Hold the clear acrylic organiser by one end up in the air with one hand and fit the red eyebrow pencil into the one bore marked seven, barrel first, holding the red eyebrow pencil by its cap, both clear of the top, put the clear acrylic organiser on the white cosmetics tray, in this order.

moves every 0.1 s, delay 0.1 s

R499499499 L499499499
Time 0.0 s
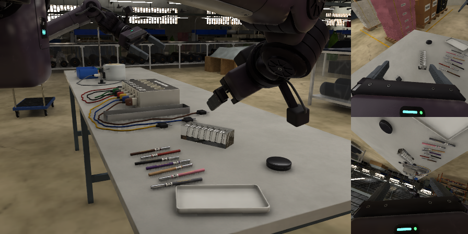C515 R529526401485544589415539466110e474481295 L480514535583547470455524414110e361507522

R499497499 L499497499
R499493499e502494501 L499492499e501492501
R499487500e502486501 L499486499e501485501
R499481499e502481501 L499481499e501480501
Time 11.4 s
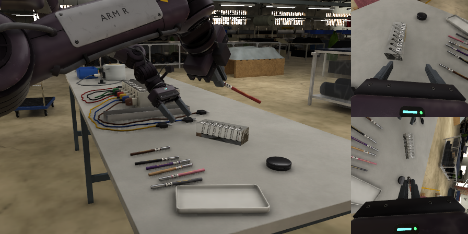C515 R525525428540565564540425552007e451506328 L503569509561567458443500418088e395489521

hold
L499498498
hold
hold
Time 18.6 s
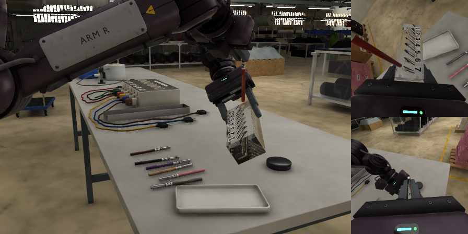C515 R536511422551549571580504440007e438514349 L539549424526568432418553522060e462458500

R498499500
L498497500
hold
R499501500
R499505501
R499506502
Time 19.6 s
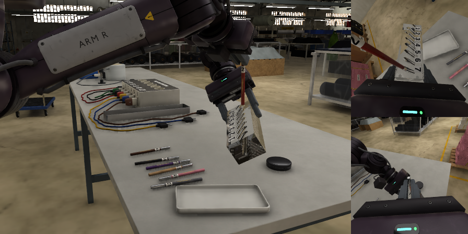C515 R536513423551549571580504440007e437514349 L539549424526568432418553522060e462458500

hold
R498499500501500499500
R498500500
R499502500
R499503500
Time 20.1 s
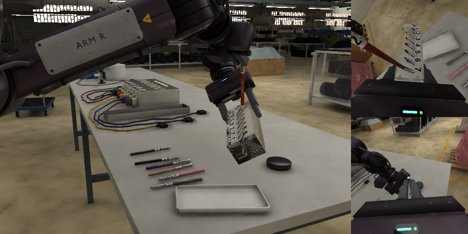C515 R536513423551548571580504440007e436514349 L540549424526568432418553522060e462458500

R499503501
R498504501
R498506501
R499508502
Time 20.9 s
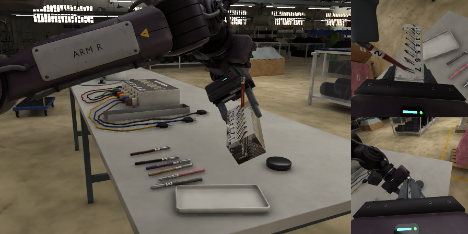C515 R536520424551548571580504440007e433514349 L539549424526568432418553522060e462458500

R499509502
R499509501
R499506501
R498503501
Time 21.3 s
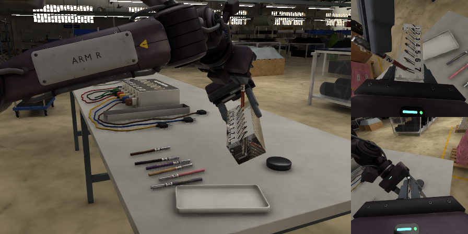C515 R537524425551548571580504440007e432514349 L539549424526568432418553522060e462458500

hold
hold
R499499500
hold
R499499500500500500520
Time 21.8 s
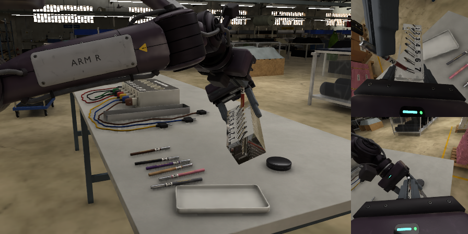C515 R537525425551548571580504440007e432514349 L539549424526568432418553522060e462458500

hold
hold
hold
hold
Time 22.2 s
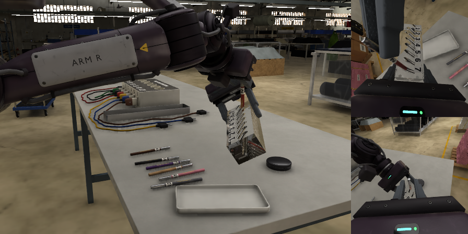C515 R537525425551548571580504440027e432514349 L539549424526568432418553522060e462458500

hold
R497498499
R492493491
R486488482499500500500e494500494
R486486473497498498500
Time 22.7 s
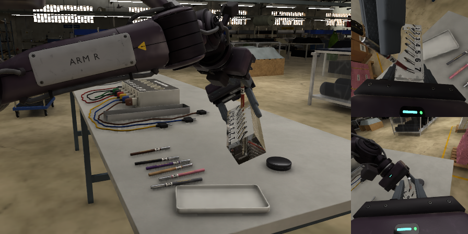C515 R536524423551548571580504440027e431514348 L540549424526568432418553522060e462458500

R490488467494495496500
R499493465492491494500 L497498498498496501500
R507498467490489493500 L495499495496492502500
R511500469489489493500 L493500494495490503500
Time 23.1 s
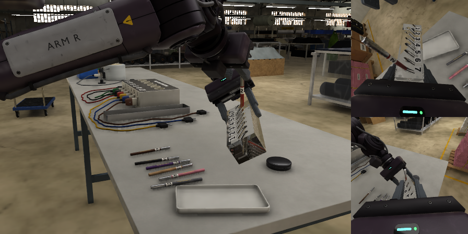C515 R532519409549551571584494446027e432512339 L539549424528568432417553520060e462458500

R510500470488490493500 L492500494494488503500
R509500470488490492500e523484468 L490500493494486503500
R508500471489490493500e521481466 L489500492494485503500
R506499476491492494500e517481471 L489500491493485503500
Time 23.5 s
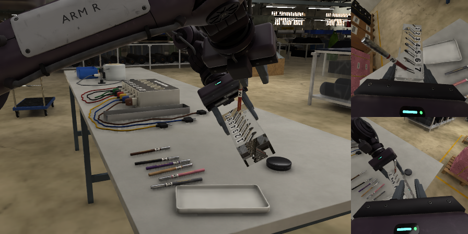C515 R538520396544558569590476463027e442507326 L537550421538565434413550500060e458463504

R504499483494494496500e512483476 L489501491493485503500
R501500492497497498500e508490486 L490501492493484503500
R499499498499499499500 L490501493493484503500
R498499501 L489501493493484503500
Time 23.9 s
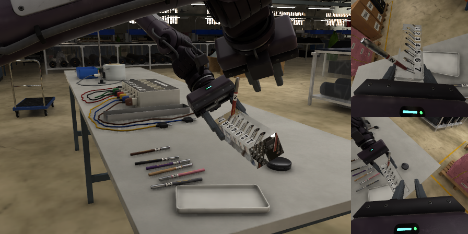C515 R541520387541562567591467474027e446500316 L533551416550562440414544474060e453469507

L489501493493484503500
L489501492493485503500
L489501491494485503500
L489501491494484503500
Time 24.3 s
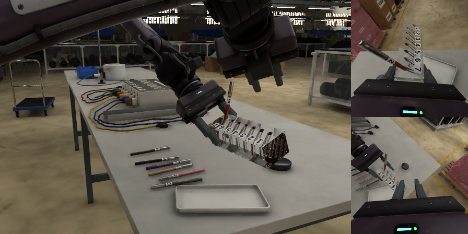C515 R540520388541562567591467475027e446500315 L529553413561560449422536449060e449476506

L489501492493484502500
L489501493493485502500
L489501493494485503500
L489501493494484503500
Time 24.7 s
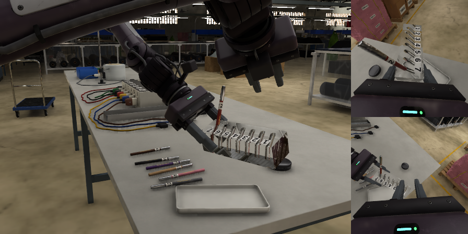C515 R541520387541562567591467475027e446500315 L525555409570560461436527428060e446483503

L488502492494484502500
L488502492494485502500
L488502493494485503500
L488502493494484502500
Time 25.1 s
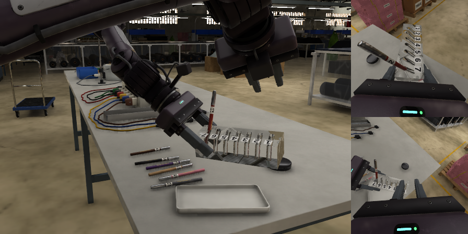C515 R540520387541562567591467475027e446500316 L520556406574562474455517412060e443490496

L488501493494484502500
L488502493494484502500
L488503493494484502500
L487504493494485502500
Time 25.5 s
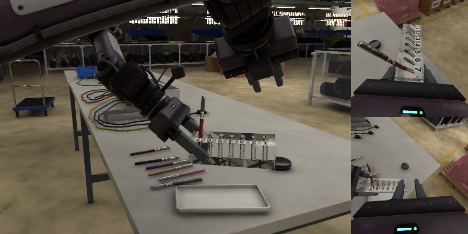C515 R540520387541562567591467475027e446500316 L516558403576564489479508403060e442496488

L489507494495486502500
L491517495496489501500e494510475
L494525497497493500500
L496524499
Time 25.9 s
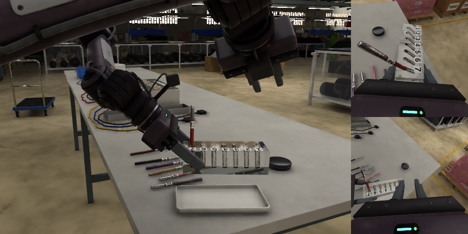C515 R541520387541562567591467475027e446500316 L512564399574567500500500400060e440500478

L497518500
L498509501500500499500
hold
hold
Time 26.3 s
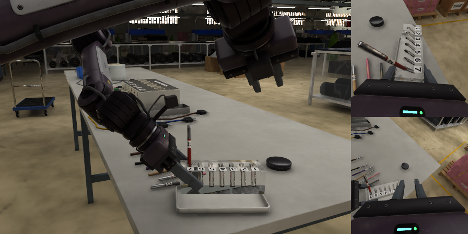C515 R540520387541562567591467475027e446500316 L511573399573568501503498400060e438502474

L498498500500500498500
L498498501501500498500
L499497501501500498500
L499497501
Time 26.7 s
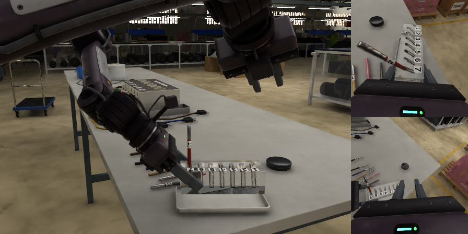C515 R540520387541562567591467475027e446500316 L511573399574568502503499400060e438502473

L499498501500500498500
hold
L499498500
L498504501500500498500
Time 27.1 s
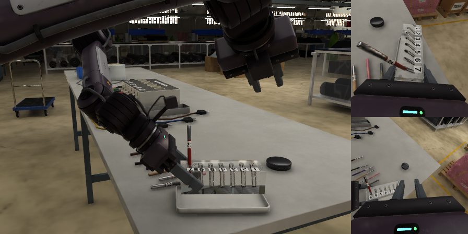C515 R540520387541562567591467475027e446500316 L511573399574567502503500400060e438502473

L498511502
L498513501500500498500
L498511500
L498507500
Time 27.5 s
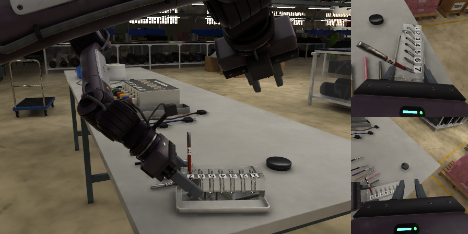C515 R540520387541562567591467475027e446500316 L511578399575567502503500400060e437503471

L498504501
hold
hold
L499498501
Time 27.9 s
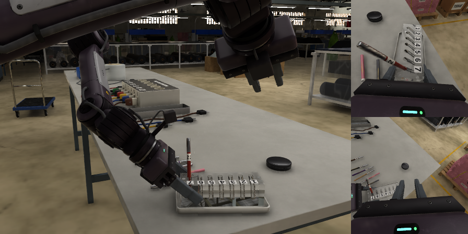C515 R540520387541562567591467475027e446500316 L511580399575566502503500400060e437503469

hold
hold
hold
L498498501
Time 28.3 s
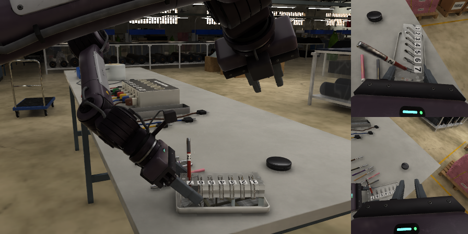C515 R540520387541562567591467475027e446500316 L511580399575567502503500400060e437503470

hold
hold
hold
L499498500500500499518
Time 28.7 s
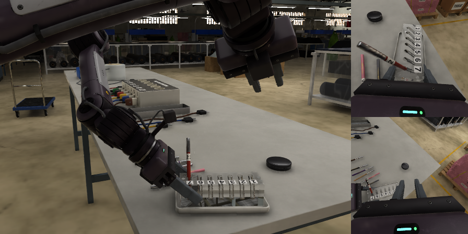C515 R540520387541562567591467475027e446500316 L511580399575567502503500400060e437503470

L499499500500500500500
hold
L499499501
hold
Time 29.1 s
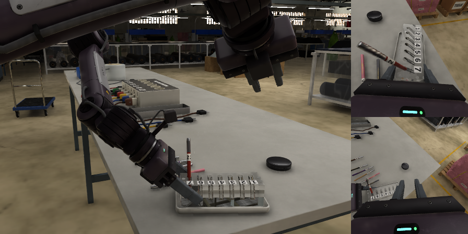C515 R540520387541562567591467475027e446500316 L511580399574567502503500400071e437503469

hold
hold
L493494501
L483487501
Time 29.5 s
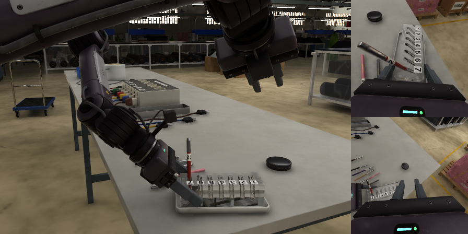C515 R540520387541562567591467475027e446500316 L511580399575567502503500400078e437503470

L474478501500500499500
L467471500
L468472500
L474478500
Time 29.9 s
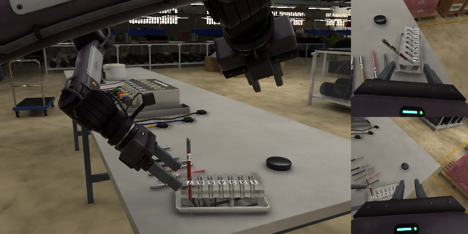C515 R540520387541562567591467475027e446500316 L499569399575566502503499400078e439501475

L484487500
L493495500
hold
hold
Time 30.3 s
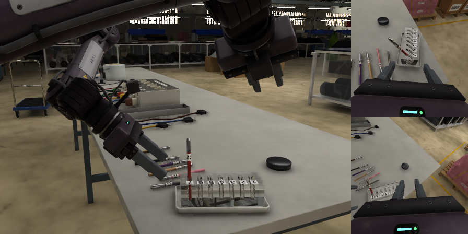C515 R540520387541562567591467475027e446500316 L493565399575566502503500400078e443499476

hold
hold
L499499501
hold
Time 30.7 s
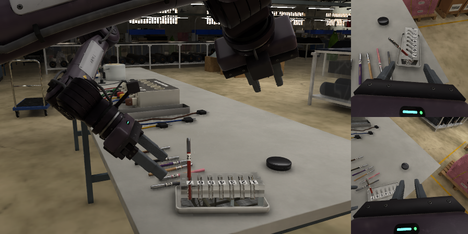C515 R540520387541562567591467475027e446500316 L493565399575566502503500400078e443498476

hold
hold
hold
hold
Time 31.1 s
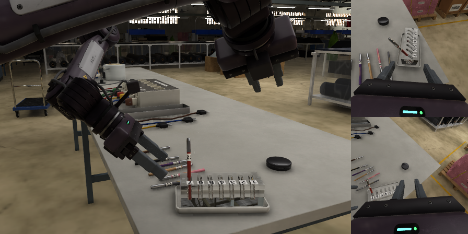C515 R540520387541562567591467475027e446500316 L493565399575566502503500400078e443498476

done
